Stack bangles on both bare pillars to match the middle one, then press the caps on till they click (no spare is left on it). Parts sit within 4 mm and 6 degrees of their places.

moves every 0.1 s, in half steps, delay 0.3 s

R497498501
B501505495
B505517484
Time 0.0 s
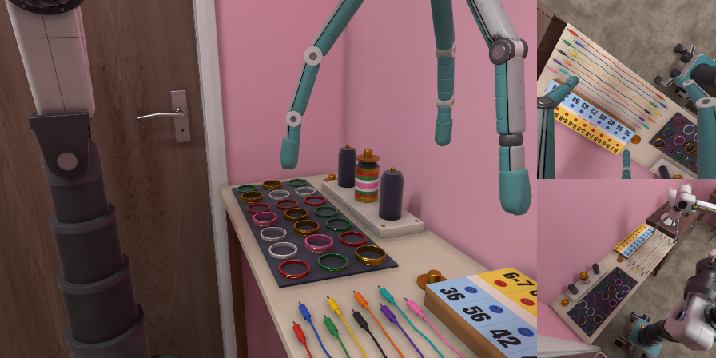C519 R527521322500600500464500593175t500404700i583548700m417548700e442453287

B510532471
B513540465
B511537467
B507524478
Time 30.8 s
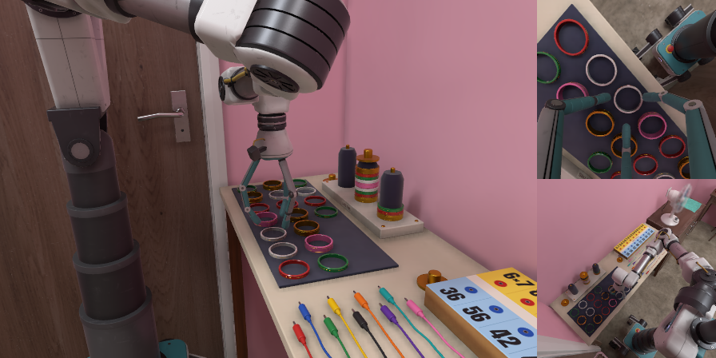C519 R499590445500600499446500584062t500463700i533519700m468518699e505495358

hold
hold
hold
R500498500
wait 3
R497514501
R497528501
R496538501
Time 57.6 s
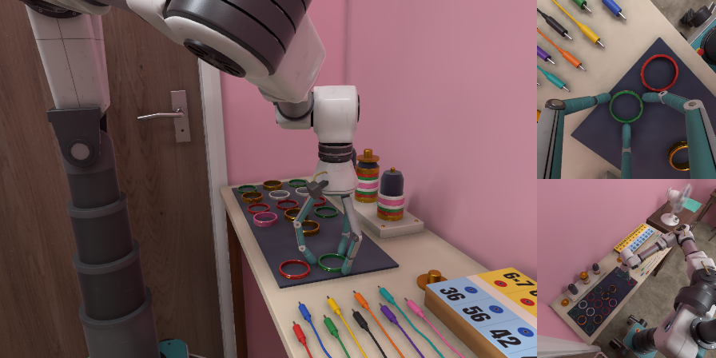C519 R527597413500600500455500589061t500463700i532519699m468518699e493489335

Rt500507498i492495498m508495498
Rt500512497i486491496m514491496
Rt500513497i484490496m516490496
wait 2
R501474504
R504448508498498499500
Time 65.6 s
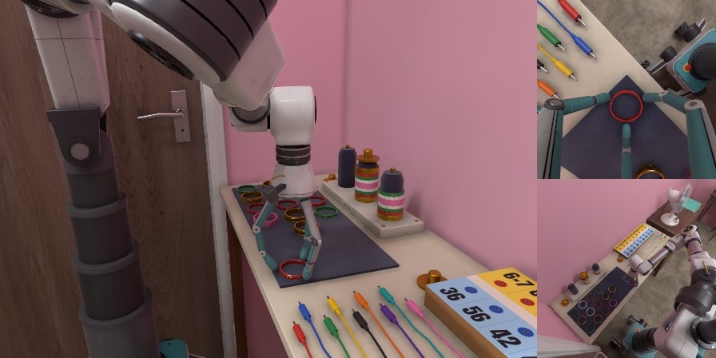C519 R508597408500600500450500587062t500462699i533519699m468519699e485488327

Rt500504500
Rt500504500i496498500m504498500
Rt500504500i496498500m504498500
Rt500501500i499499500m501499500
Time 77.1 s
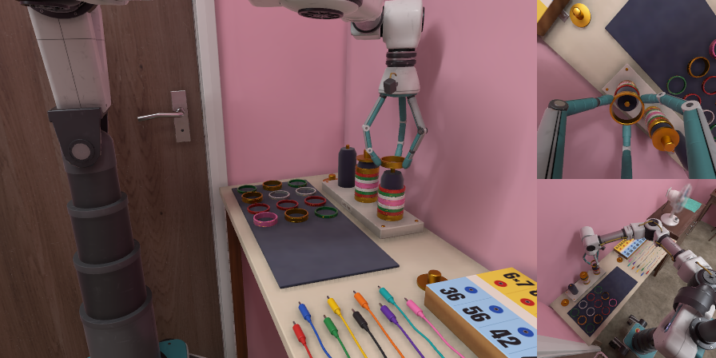C519 R567562456500600499450501587053t500468699i528517699m471517699e516477381

R497532501t500503499i496497499m504498499
Rt500499500i501500500m499500500
Rt500499500i501501500m499501500
Rt500498500i501501500m498501500
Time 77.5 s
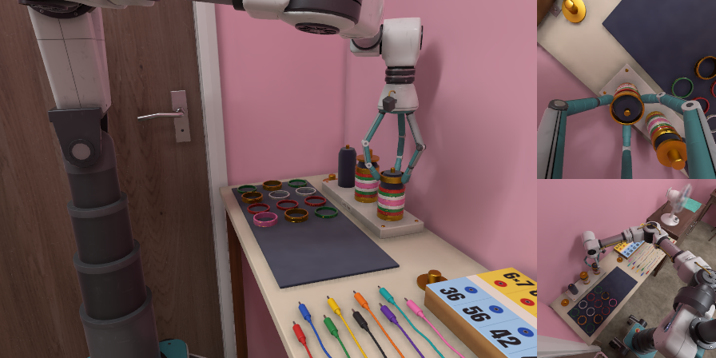C519 R567571456500600499450501587053t500468699i528517699m471517699e516481382

Rt500498500i502501500m498501500
Rt500496500i503502500m496502500
Rt500496500m497501500
Ri502501500
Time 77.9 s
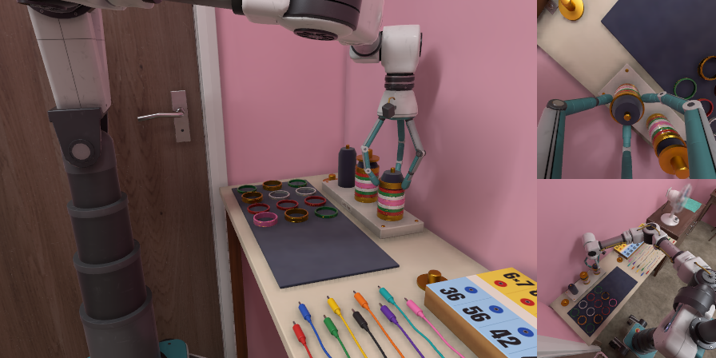C519 R567573456500600499450501587057t500466699i530518699m470518699e515482382

hold
Ri501500500
hold
hold
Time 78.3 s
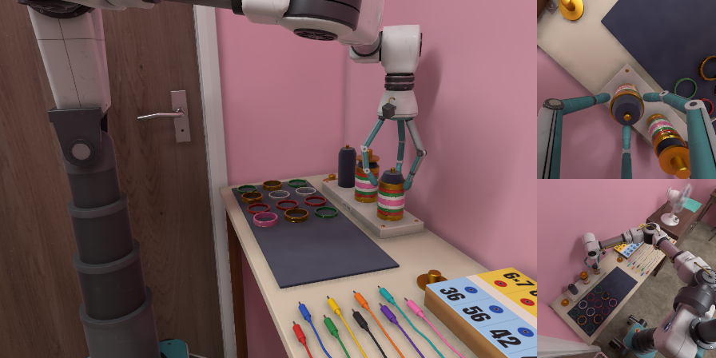C519 R567573456500600499450501587065t500462699i534520699m466519699e515482382

R495468502500496500500
R494436504500490500500t500501500i499499500m501499500e503466492
R484402515500486500500t500504500i495497499m505497499e505448493
R468388531500482500500t500501500i499499500m501499500
R443414558500482500500t500499501
R422452580500482500500m498501501
R406498596499482502500
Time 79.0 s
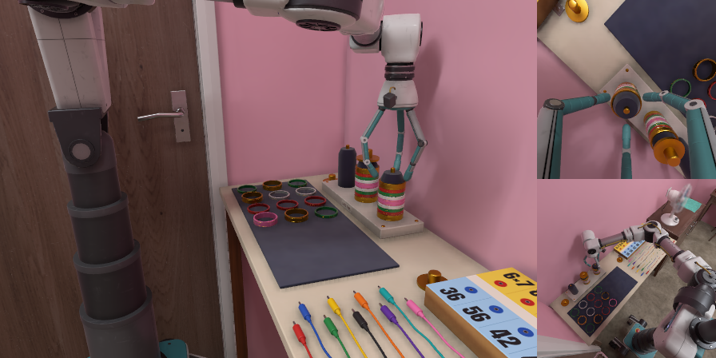C519 R566566456500600499447501585061t500463699i532519699m468518699e516478381

R400526600499482502500e504516555
R397542601500484500500e503524563
R398548599500484500500e501530568
R397550601500484500500e497532571
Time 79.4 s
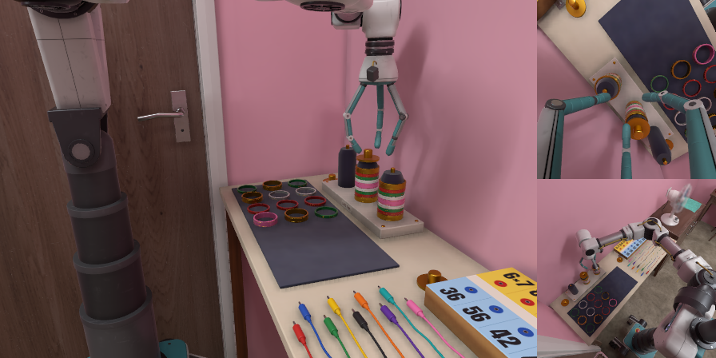C519 R556556467500600500438501579062t500462700i532519699m467519699e517474384

R397550601500482500500e495532577
R399550602502482501500
R399550602502482501500
R400552600500484500500
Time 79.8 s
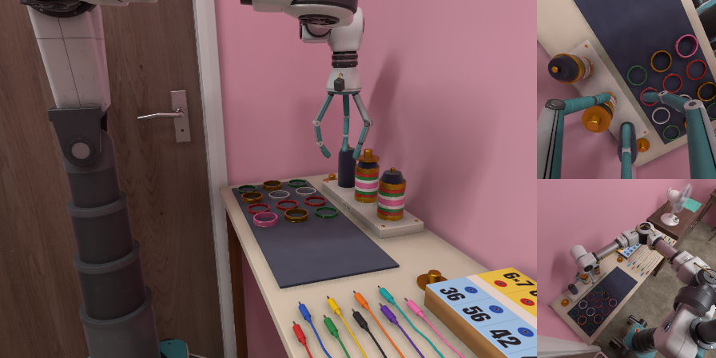C519 R541563483500600499431501573063t500462700i532519699m467519699e517478395

R398552599500484500500
R397550601500482500500
R397550601502482501500
R401554598502482501500e462536599
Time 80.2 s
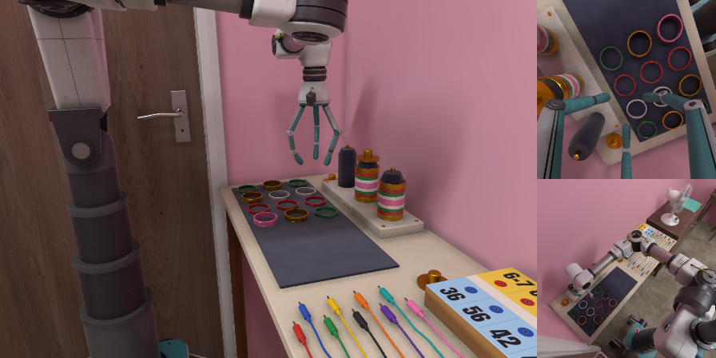C519 R525572498500600499425500566063t500462700i532519699m467519699e515484409

R404560593500484500500e456534597
R423560576501484498500
R444558554501484498500
R468540531503488499500
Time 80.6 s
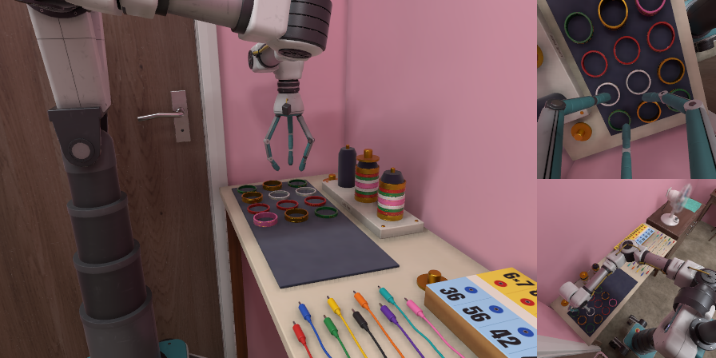C519 R509580514499600499419500558063t500462700i532519699m467519699e511490425

hold
R494506506
hold
hold
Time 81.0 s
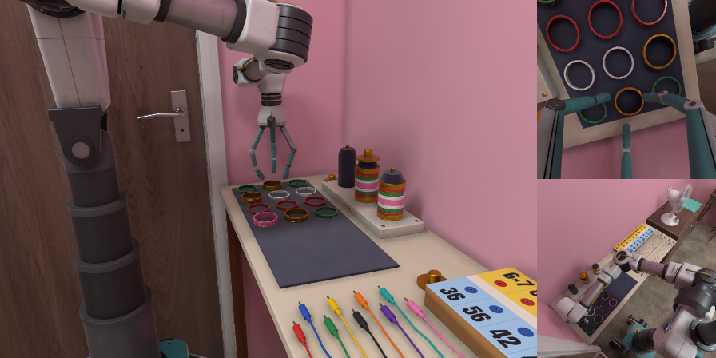C519 R499590524500600499414501551063t500462700i532519699m467519699e505495436

hold
R499512497500494500500
R499526496500488500500
R499536496
R497536497
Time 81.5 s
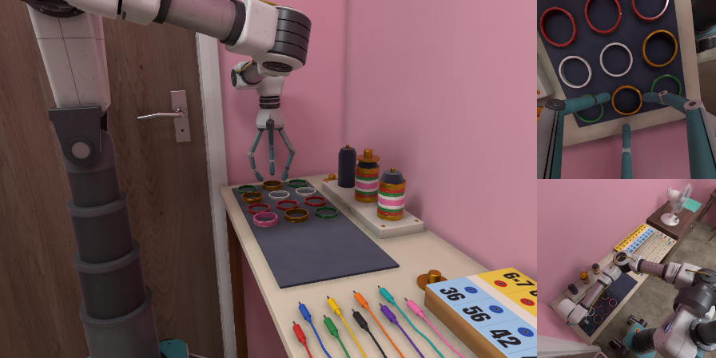C519 R498591525500600500413500550063t500462700i532519699m467519699e504496436

R496524499
hold
hold
Rt500503500i498499500m503499500
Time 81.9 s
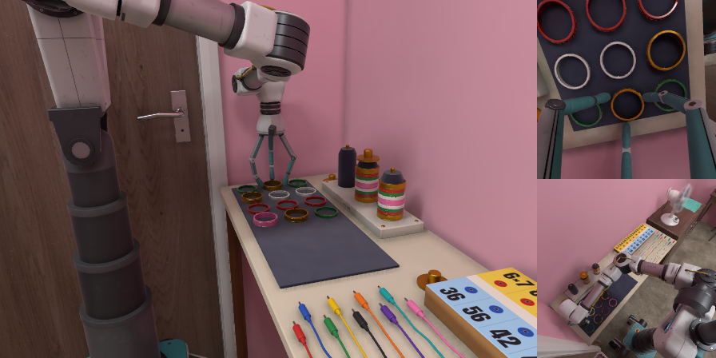C519 R499595525500600500411500546063t500462700i532519699m467519699e503498436

Rt500506500i496498500m504498500
Rt500506500i496498500m504498500
Rt500505500i496498500m504497500
Rt500504499i496497499m504498499
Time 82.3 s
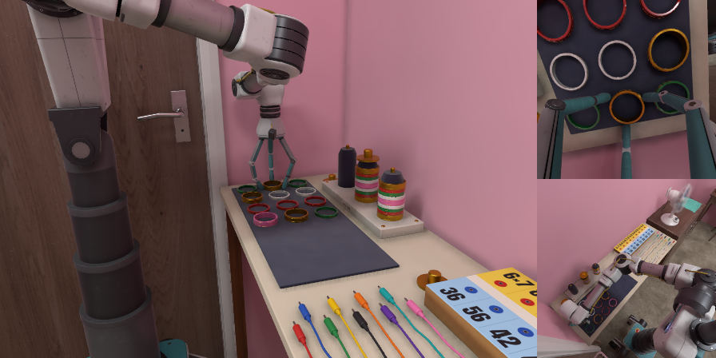C519 R498597525500600500411500545061t500463700i532518699m468518700e503499436

Rt500508498i490494498m510494498
Rt500513497i484490496m516491496
Rt500513497i484490496m516490496
hold
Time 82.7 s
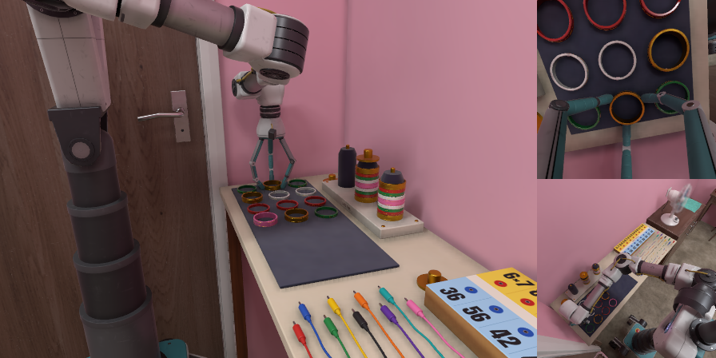C519 R498597524500600500411500546054t500467700i529518699m471517700e503499436

Rt500512497
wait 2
R502472501
R509442499
R532410495500502500500
R558396487
